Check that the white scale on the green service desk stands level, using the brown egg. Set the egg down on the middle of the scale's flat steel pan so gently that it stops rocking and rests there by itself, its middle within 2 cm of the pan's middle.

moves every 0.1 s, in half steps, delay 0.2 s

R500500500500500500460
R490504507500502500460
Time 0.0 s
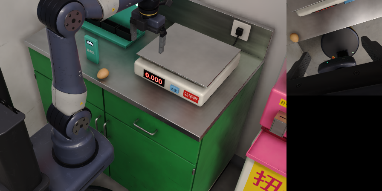C545 R506694508500600500581499441110e450624446

R474510520500504500462
R455520532500504500500
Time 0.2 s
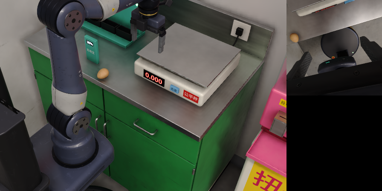C545 R505694508500600499580499441097e450624447

R442528542500506500500
R434534549501508502500
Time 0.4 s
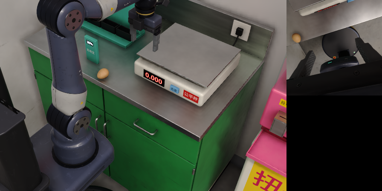C545 R500696512501600499579499439079e450624447

R429538554501510502500
R425544558500510500500
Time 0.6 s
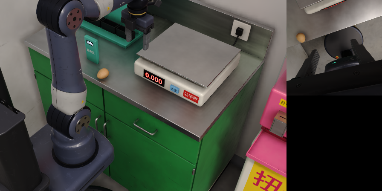C545 R493700517500600499578499437068e450624448

R426548555500508500500
R430552551503508501500
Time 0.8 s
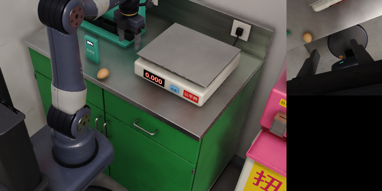C545 R485705524501600499575499434068e450625451

R432558550503508501500
R437564546501508502500
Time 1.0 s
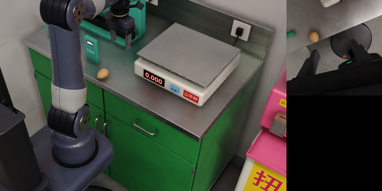C545 R477711530501600499573499432068e450625455

R441572545501510502500
R451576538503510501500
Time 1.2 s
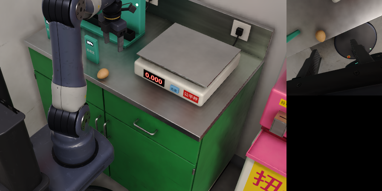C545 R470718535501600499571499430068e450626461

R462574529503508501500
R474570520501508502500
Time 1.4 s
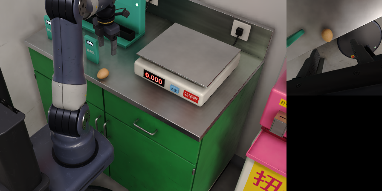C545 R464726539501600499568499427068e450628467

R485560511501506502500
R491550504
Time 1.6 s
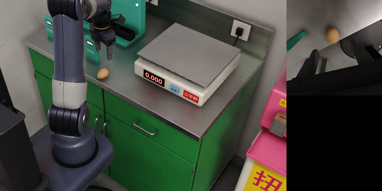C545 R461734542500600499566499425068e450630473

R496538502502502499500
R500522500
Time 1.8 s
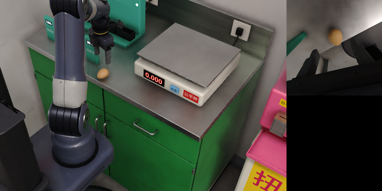C545 R460740543500600500565500424068e450631476

hold
hold
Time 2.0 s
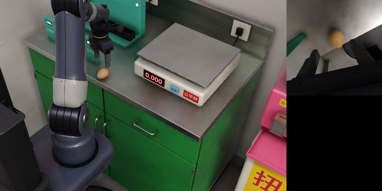C545 R460743543500600500565500424068e450632478

R501498497
hold
hold
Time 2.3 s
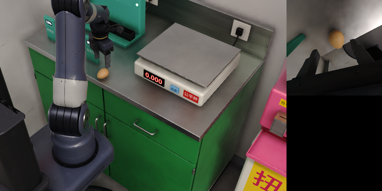C545 R460743543500600500565500424068e450632478

R503498497
hold
R501498497
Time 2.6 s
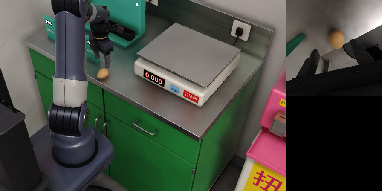C545 R460743543500600500565500424068e450632477

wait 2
R502514495
R503532492500502500500
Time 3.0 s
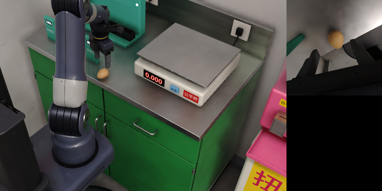C545 R460743542500600500565500424068e450632477

R503548492500504500500
R501558493
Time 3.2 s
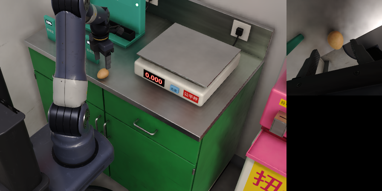C545 R460746542500600500564500423068e451633479

R500552496500502500500
R499542498500502500497
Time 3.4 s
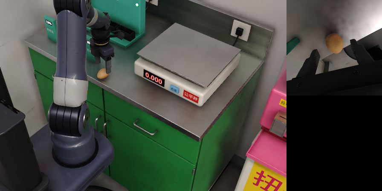C545 R460753541500600500563500423068e452635483

R499528498500500500500
R501516497500500500497
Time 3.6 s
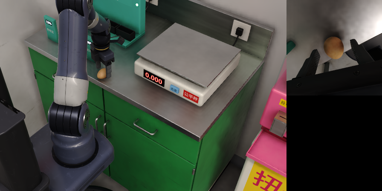C545 R460758541500600500563500422065e452637486

R501506497
R502502499500500500497
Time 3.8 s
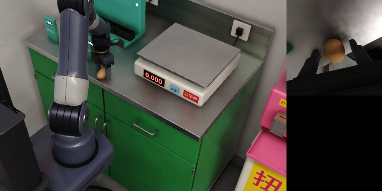C545 R460760541500600499563499422062e452637487

hold
R501498497501500502497
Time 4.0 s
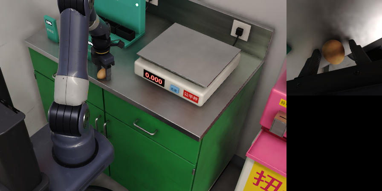C545 R460760541500600499563499422059e452638488

hold
R499498498502500499497
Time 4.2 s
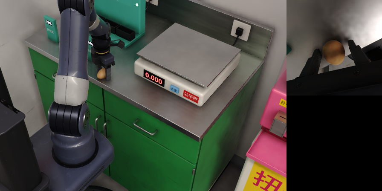C545 R460760541500600499563500422056e452638488

hold
R502498499500500500497
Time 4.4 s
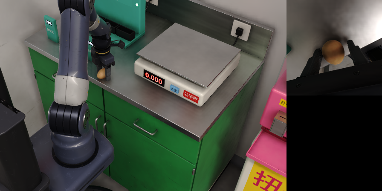C545 R460760541500600500563500422053e452637487

hold
R501500497500500500497
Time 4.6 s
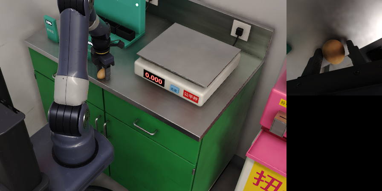C545 R460760541500600500563500422050e452637487

R499500498
R499498498500500500497
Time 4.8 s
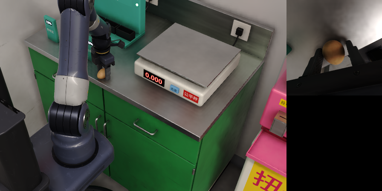C545 R460760541500600500563500422047e452637487

hold
R502500499500500500497
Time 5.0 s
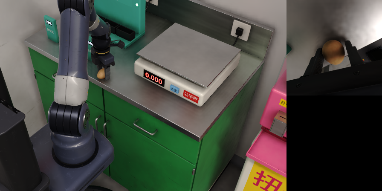C545 R460760541500600500563500422044e452637487

R502500499
R501500497500500500497
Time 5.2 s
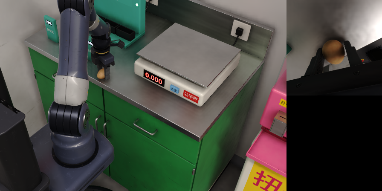C545 R460760541500600500563500422041e452637488

R499498498
R499498498500500500497
hold
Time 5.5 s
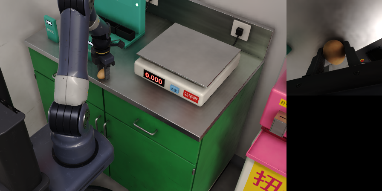C545 R460760541500600500563500422040e452637488

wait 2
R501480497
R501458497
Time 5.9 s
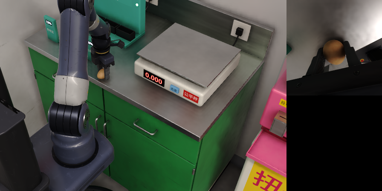C545 R460760541500600500563500422040e452638488

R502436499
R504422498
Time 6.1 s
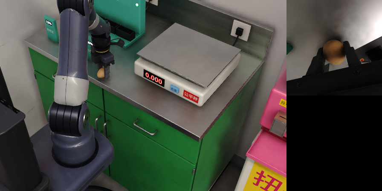C545 R460756541500600500563500422041e452636485

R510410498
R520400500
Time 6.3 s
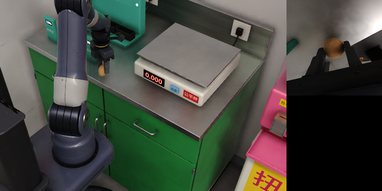C545 R461747541500600500563500422041e451633479

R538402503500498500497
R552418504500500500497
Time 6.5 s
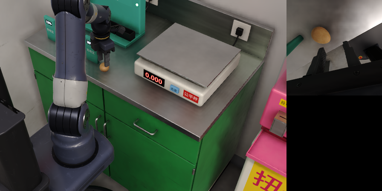C545 R462736541500600500563500422037e451630473

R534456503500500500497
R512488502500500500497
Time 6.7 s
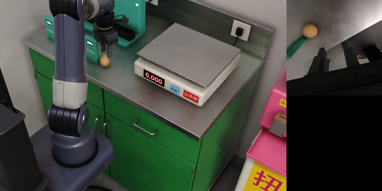C545 R468727542500600500563500422034e452629470

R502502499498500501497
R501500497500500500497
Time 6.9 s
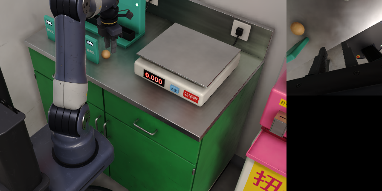C545 R469726542500600500563500422031e452629470

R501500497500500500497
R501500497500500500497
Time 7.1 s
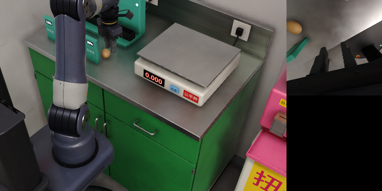C545 R469726542500600500563500422028e452629470

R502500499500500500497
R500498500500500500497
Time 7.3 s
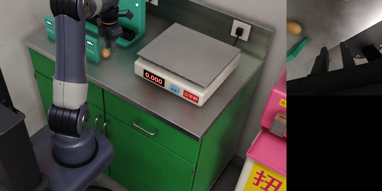C545 R469726542500600500563500422025e452629470

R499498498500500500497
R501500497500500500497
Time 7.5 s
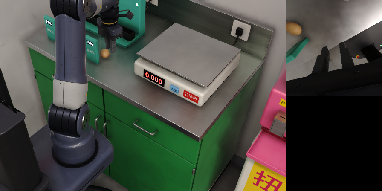C545 R469726542500600500563500422022e452629470

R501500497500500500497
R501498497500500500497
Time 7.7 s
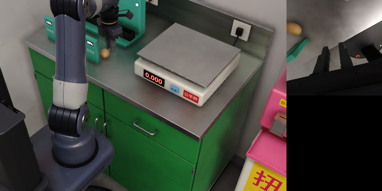C545 R469726542500600500563500422019e452629470

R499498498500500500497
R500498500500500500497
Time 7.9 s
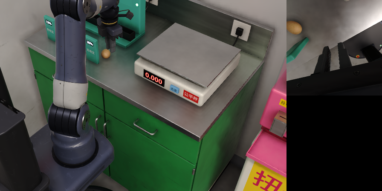C545 R469726542500600500563500422016e452629470

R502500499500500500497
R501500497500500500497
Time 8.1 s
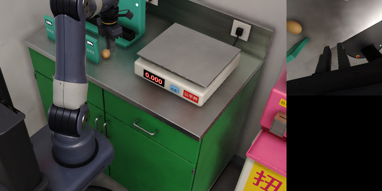C545 R469726542500600500563500422013e452629470

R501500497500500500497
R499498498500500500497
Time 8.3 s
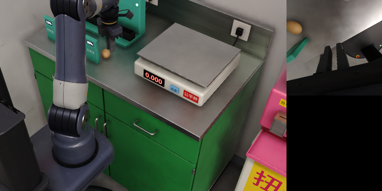C545 R469726542500600499563500422010e452629470

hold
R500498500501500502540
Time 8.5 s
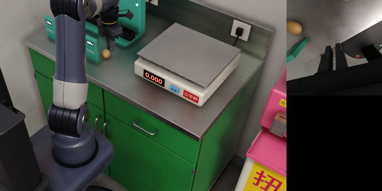C545 R469726542500600499563500422005e452629470

R499498513499494503540
R494498533493484503540
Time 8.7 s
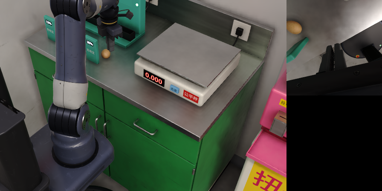C545 R469726543499600500563500422006e452629470

R488500553487472505540
R486502569484462509540
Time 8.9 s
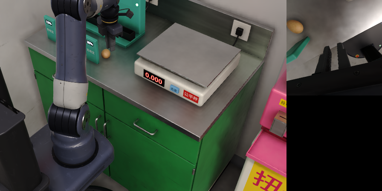C545 R469725546498600497567499426024e453631474

R484504581481458510534
R483510588481458510500
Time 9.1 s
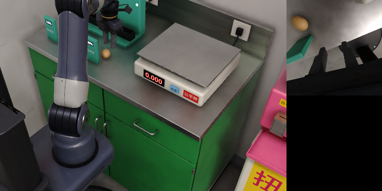C545 R467725554496599490577497436042e454635483

R480522587481458510500
R482532586481458510500
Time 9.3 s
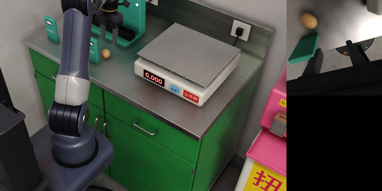C545 R465726564495598482586495450060e455643496

R484546570483456511500
R487560551483456511500
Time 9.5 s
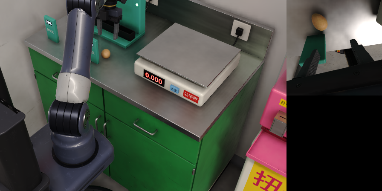C545 R463729573495596473593495465067e455655508

R492562527484464509500
R496560510487472505500
